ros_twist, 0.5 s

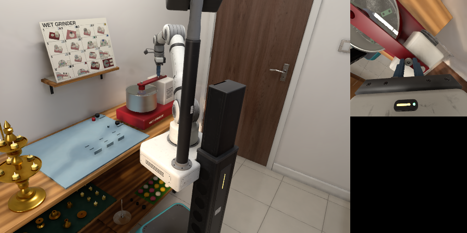R 610 -301 1070, 0 0 -100, 83 -55 0, 22. Base. Camera -656 809 1611, 62 -64 -46, -69 -72 6

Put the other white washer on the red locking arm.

twist: {linear: {x: 0.000, y: 0.000, z: -0.027}, angular: {x: 0.00, y: 0.00, z: 0.00}}
gripper: {position: 0.000}
cmd_vel: {linear: {x: 0.000, y: 0.000}, angular: {z: 0.000}}
